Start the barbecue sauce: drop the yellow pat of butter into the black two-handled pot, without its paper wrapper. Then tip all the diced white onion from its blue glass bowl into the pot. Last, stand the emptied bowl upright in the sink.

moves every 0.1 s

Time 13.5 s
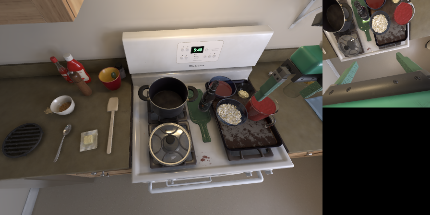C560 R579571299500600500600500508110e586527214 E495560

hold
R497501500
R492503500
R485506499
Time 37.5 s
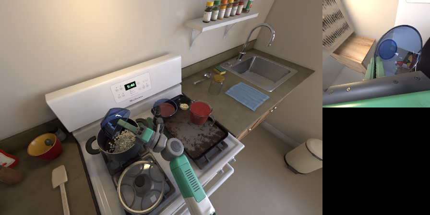C547 R462604328413461530477586545004e548638232 E466547

R504500499501500505500
hold
R499499500
hold
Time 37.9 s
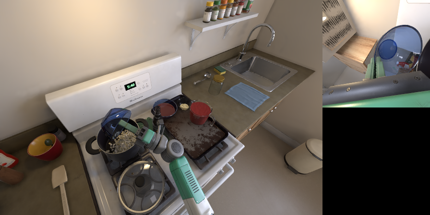C547 R463605328414459530475586545004e547639231 E466547

hold
R500497500500500498500
R501495501500500495500e511495504
R502492502499500491500e519491508
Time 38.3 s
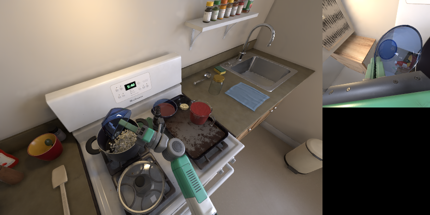C547 R463604328412463530479587545004e549638231 E466547

R502490502498500487500e526486512
R503488503497500481500
R504486503496500477500
R505485504496500474500
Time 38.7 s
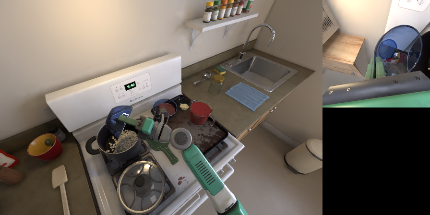C547 R464600329406489532503592540004e564627239 E466547

R505487503496500473500
R504490502498500473500e538429534
R504492501500500473500e528429529
R504495499506499474500e517439522
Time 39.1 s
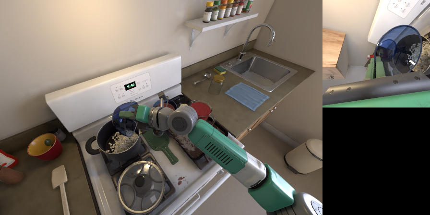C547 R466596330411533532544582538004e581598254 E466547

R504497496511498475500e511449515
R505501494514497476500e507458510
R506502493515495476500e506462507
R508505493515493477500e503466506
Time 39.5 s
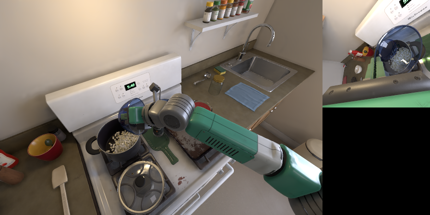C547 R469597327426556537566552554004e585579259 E466547

R510505493516491477500e503469504
R511506493516489478500e503471502
R513506494515488478500e503471501
R516506494514487479500e503472501
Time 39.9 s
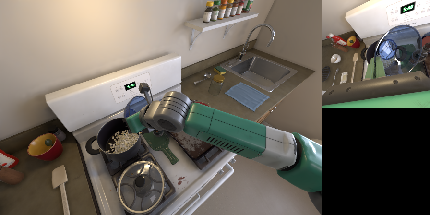C547 R474599325440569540567516573004e586566260 E466547

R518506495514486479500
R520506496513484479500
R521505497512484479500
R523503497511483479500
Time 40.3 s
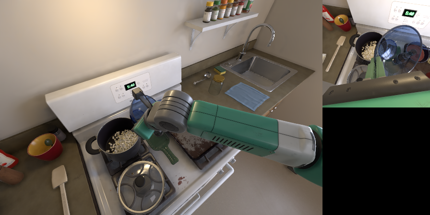C547 R483602323453578541548483586004e587556259 E466547

R525502498510482479500e502473495
R527500499508482479500e501474495
R528498501506482479500e501477495
R529496501504482479500e499479496
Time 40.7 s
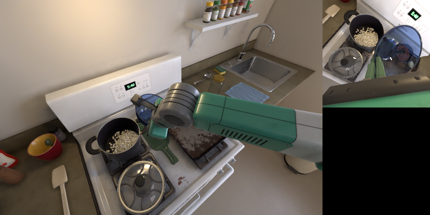C547 R494602322467587538515465593004e588547257 E466547

R529494502503482479500e496477497
R527493503502484480500
R523492503501487482500
R517493503500491487500
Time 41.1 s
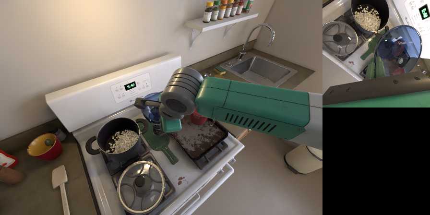C547 R505600323484593533484464592004e586538256 E466547

R511495502499494491500
R507496502500497494500
R505497501500498495500
R503498501
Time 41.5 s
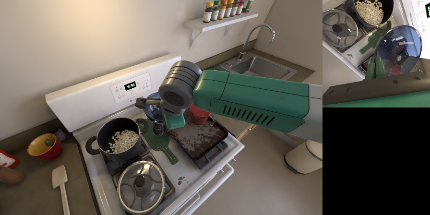C547 R507599324491594531477467592004e584535257 E466547

hold
hold
R500499500
B500498500
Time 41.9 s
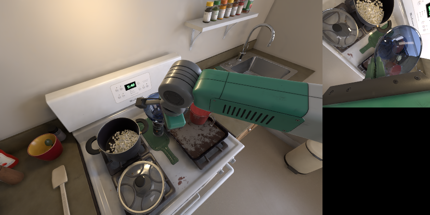C547 R508599324491595531477468592004e584535257 E466547

B500495500
B500490500
B500486500
B500482500
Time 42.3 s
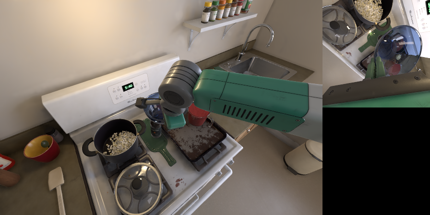C547 R508599324491595531477468592004e583535256 E466547

B500479500
B500475500
B500471500
B501467500
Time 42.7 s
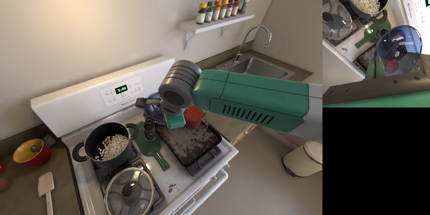C547 R508599324491595531477468592004e583535256 E466547

B501463500
B500460500
B500456500
B500454500
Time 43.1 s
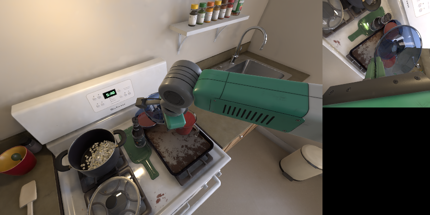C547 R508599324491595531477468592004e584535257 E466547

B500450500
B501447500
B501444501
B500442501
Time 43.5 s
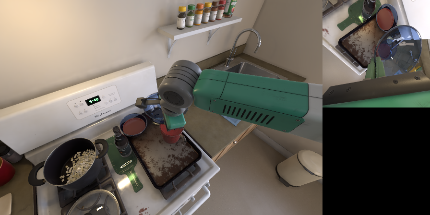C547 R508599324491595531477468592004e582535255 E466547

B500440500
B500437500
B500434500
B501432500
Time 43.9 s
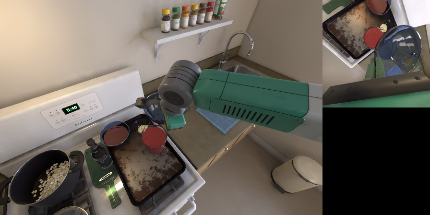C547 R508599324491595531477468592004e581535255 E466547

B501430500
B500429500
B500427500
B500426500
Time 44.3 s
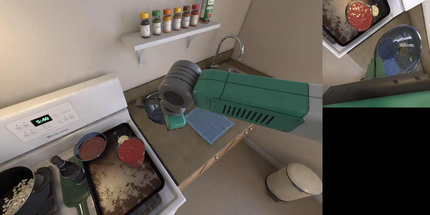C547 R508599324491595531477468592004e584535257 E466547

B500425500
B501423500
B501423500
B500422501
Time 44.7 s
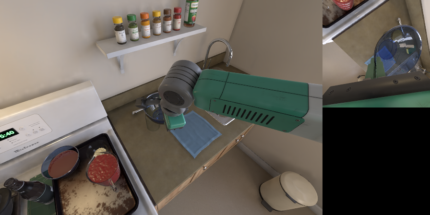C547 R508599324491595531477468592004e584535257 E466547

B500422501
B500422500
B500423500
B501423500
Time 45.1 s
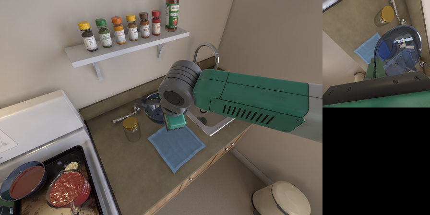C547 R508599324491595531477468592004e584535257 E466547

B501424500
B500424500
B500425500
B500425500
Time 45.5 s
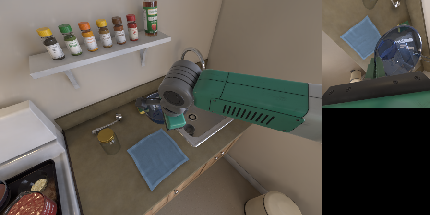C547 R508599324491595531477468592004e584535257 E466547

B500428500
B500429501
B500431501
B500432500
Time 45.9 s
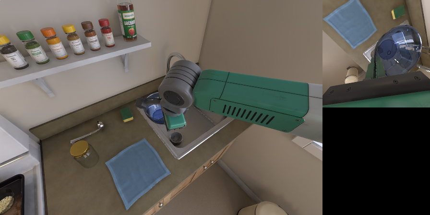C547 R508599324491595531477468592004e584535257 E466547

B501434500
B501437500
B500440500
B499443500
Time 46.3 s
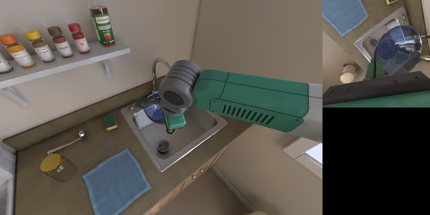C547 R508599324491595531477468592004e582535255 E466547

B500446500
B501448500
B500451500
B499455500
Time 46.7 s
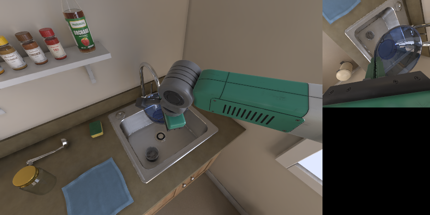C547 R508599324491595531477468592004e584535257 E466547

B500458500
B501461500
B500464500
B500468500
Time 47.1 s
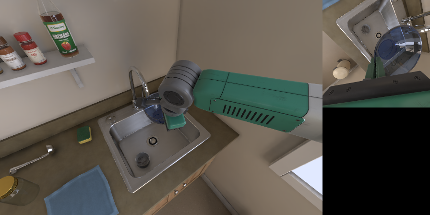C547 R508599324491595531477468592004e583535256 E466547

B500472500
B500476500
R500499500501500500500 B500480500
B500484500
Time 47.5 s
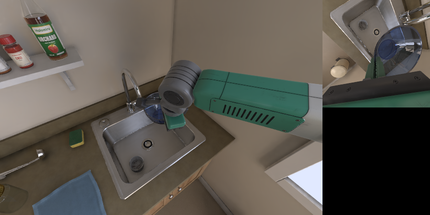C547 R508599324491595531477467592004e584535257 E466547

B500487500
R500499500 B500491500
hold
hold
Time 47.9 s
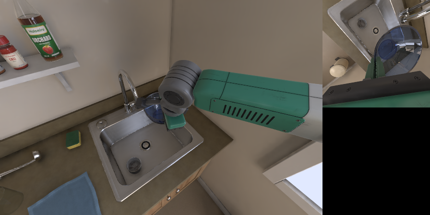C547 R508599324491595531477467592004e584535257 E466547

hold
R500501500
R500507500e500508500
R500516500e500517500
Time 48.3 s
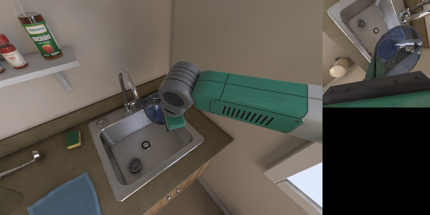C547 R508599324491595531477467592004e584534257 E466547

R500523500e500523500
R500526501e500524500
R500525501e500524500
R500522500e500523500
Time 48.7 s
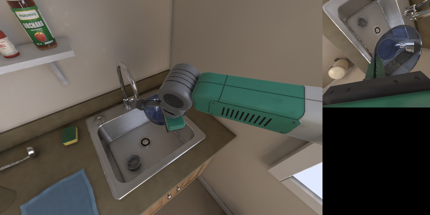C547 R508600324491595531477467592004e584535257 E466547

R500518500e501520499
R500512500e500516499
R500505501
hold
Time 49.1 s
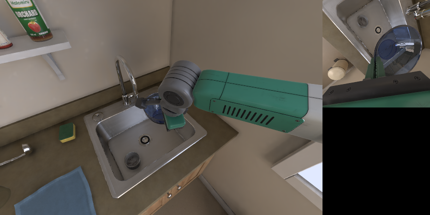C547 R508599324491595531477467592004e584535257 E466547

hold
hold
hold
R500506504
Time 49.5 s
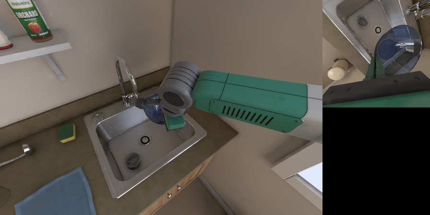C547 R508599324491595532477467592004e584536257 E466547

R499513509
R497524516501499500500
R496533521
R496541525501498500500e487525515
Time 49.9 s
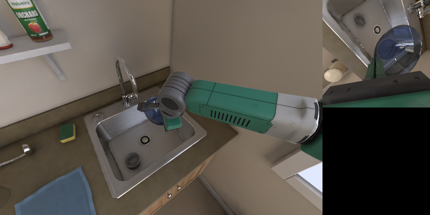C547 R507609330491595531476468591004e582542261 E466547

R496545526501498500500e485526515
R496547526501498500500e484529515
R497546525501498500500e485530513
R497547525501498500500e482531513
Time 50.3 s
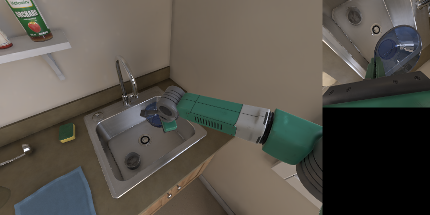C547 R505630342490595530472468591004e575554267 E466547

R496547524502498500500e482531511
R495548523502498500500e480534510
R495548523501498500500e478533508
R495548523501498500500e475532507
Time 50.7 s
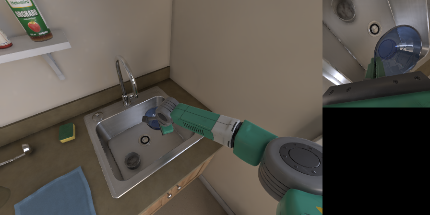C547 R503651352490595530470468590004e566568272 E466547

R496548521e472533507
R496549518e471533505
R496548514e471532503
R497544509e476529499
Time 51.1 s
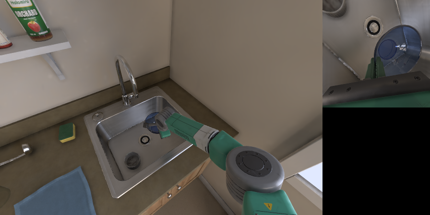C547 R502672358490595530469468590004e553582274 E466547

R499537505e480525498
R500531503e484521497
R499526502e485517498
R500519501
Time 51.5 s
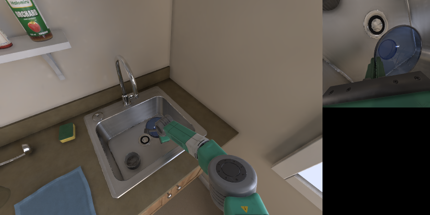C547 R501684359490595530469468590004e545591272 E466547

R500514501
R501509501
R499506501
R499503501
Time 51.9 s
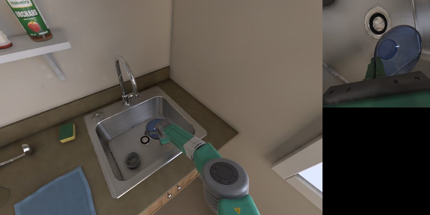C547 R501689359490595531469468589004e542594272 E466547

hold
hold
hold
R500501501500499500525
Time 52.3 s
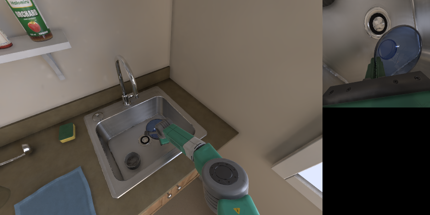C547 R501689359489595531469468589004e542595272 E466547

hold
hold
hold
R501495498
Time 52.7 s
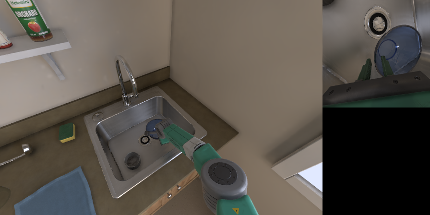C547 R501689359489595531468468589029e541595271 E466547

R502486496
R503476493
R503468490e531475502
R504461488500500500511e532470502
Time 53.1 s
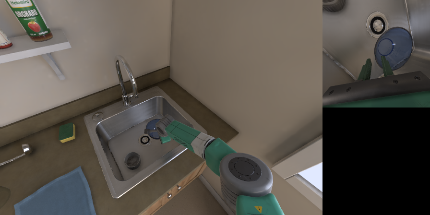C547 R502678356489594531468467589029e551588272 E466547

R505455488e531468500
R505452487499500500528e529469498
R505452485e527468496
R506452483499500501529e526467495
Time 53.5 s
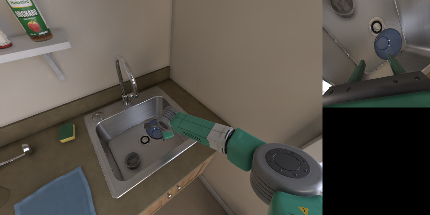C547 R505658350490594531468467589074e564575272 E466547

R506452482
R506454483499500500524
R505458485
R503467489
